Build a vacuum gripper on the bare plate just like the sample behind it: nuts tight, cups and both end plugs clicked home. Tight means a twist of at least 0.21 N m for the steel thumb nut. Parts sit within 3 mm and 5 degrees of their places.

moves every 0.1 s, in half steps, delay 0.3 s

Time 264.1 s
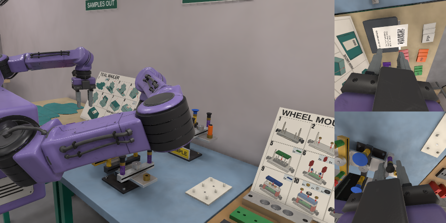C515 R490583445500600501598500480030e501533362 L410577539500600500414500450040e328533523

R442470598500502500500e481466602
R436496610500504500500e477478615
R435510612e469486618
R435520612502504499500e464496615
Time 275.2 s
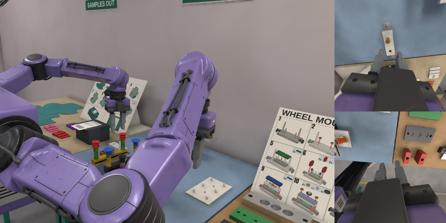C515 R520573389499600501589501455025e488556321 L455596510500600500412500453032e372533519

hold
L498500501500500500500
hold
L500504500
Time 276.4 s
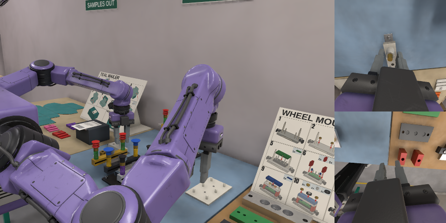C515 R521577387500600500589500454025e487558320 L457608509500600500412500453032e375537519

hold
hold
L499500498500498500468
hold
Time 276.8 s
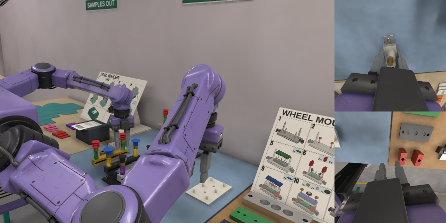C515 R521577387500600500589500454025e487558320 L457611509500600500412500453032e375540520

hold
hold
L500496500
L498476501
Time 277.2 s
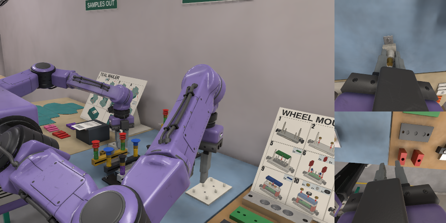C515 R521577387500600500589500454025e487558320 L457611509500600500412500452020e375540520

L499452496
L493432471
L486426437
L476432408e492452486
L472442393e495454483
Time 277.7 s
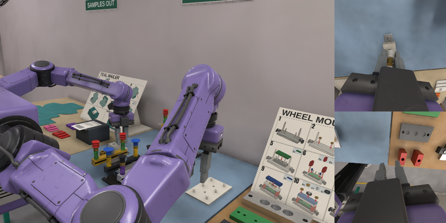C515 R521577387500600499589500454025e487558320 L457604508500600500412500452020e374536519

L470454387e501458480
L470460383e507458475
L470472383
L473482388
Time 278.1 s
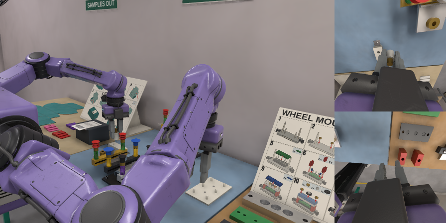C515 R521577387500600500589500454025e487558320 L452593490501600500412501452020e373527516

L478502414
L484516444
L491518473
hold
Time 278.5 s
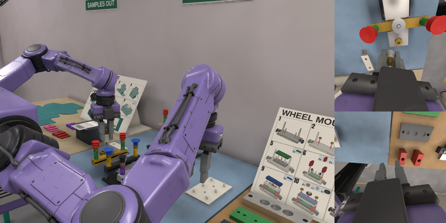C515 R521577387500600500589500454025e487558320 L448590470500600501412501452020e376521511

hold
hold
hold
L500504500
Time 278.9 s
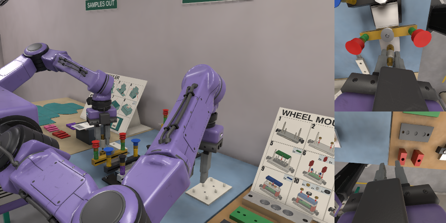C515 R521577387500600500589500454025e487558320 L447592467500600500412500452020e377521511

L500508500
L500512500
L500512500
L499512498
L499514498
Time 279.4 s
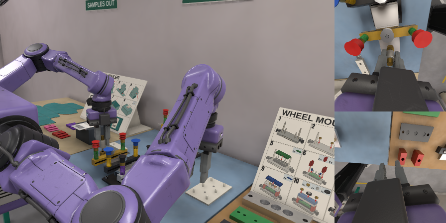C515 R521577387500600500589500454025e487558320 L447593467500600500412500452020e377521511

hold
hold
hold
L500510500e502512506
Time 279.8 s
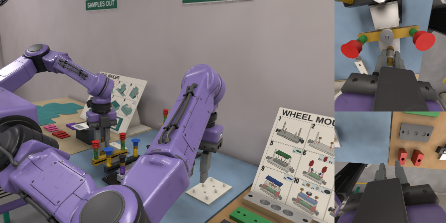C515 R521577387500600500589500454025e487558320 L447595467500600500412500452020e378522511

L500516500
L500522500
L500528500
L502528499
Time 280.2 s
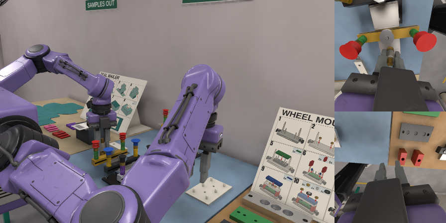C515 R521577387500600500589500454025e487558320 L447596467500600500412500452020e378523511

hold
hold
hold
L500508500
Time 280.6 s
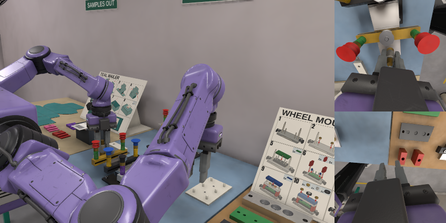C515 R521577387500600500589500454025e487558320 L447597467500600500412500452020e378523512

L500500500
L500496500
hold
hold
hold
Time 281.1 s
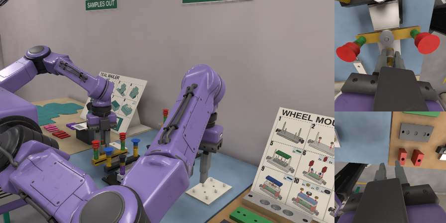C515 R521577387500600500589500454025e487558320 L447597467500600500412500452020e378523511

hold
L500496500500500500510
hold
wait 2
L500498500
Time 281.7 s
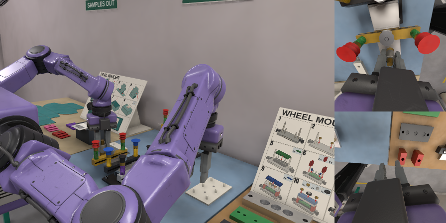C515 R521577387500600500589500454025e487558320 L447596467500600500412500452030e378523511

L500482500
L498458501
L493426503e477474496
L485404510
L474394521
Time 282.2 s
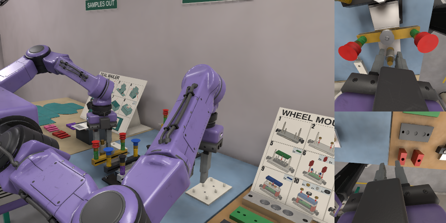C515 R521577387500600500589500454025e487558320 L447595467500600500412500452030e377521511

L463394532
L453398538e431468504
L446402543e427476506
L441406547e424480504
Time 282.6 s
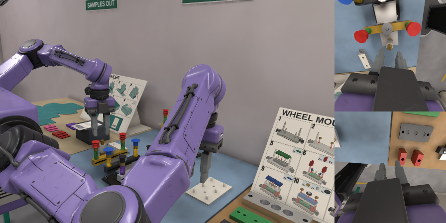C515 R521577387500600500589500454025e487558320 L444578469500600500412500452030e369514510

L438410550e425480502
L436416551e425484500
L438428550e431490500
L449458540
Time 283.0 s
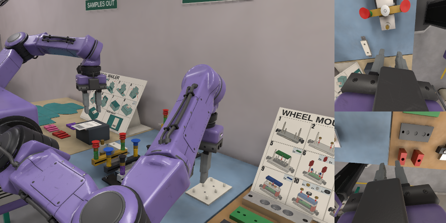C515 R521577387500600500589500455025e487558320 L434560477501600500412500452030e355510511

L464486529
L483502516
hold
hold
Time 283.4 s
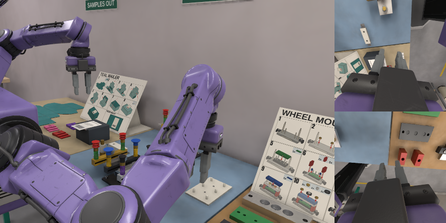C515 R521577387500600500589500454025e487558320 L424549485501600500412501452030e345510511

hold
hold
hold
hold
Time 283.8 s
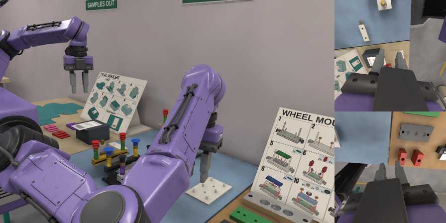C515 R521577387500600500589500454025e487558320 L423549486500600500412500452030e344510512

hold
hold
hold
hold
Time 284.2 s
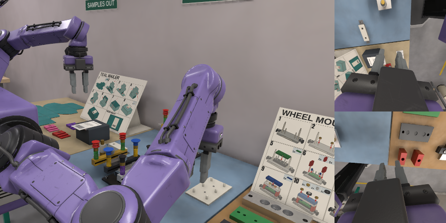C515 R521577387500600500589500454025e487558320 L423549486500600500412500452030e344510512

hold
hold
hold
hold
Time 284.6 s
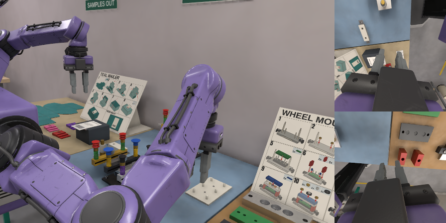C515 R521577387500600500589500454025e487558320 L423549486500600500412500452030e344510512

done
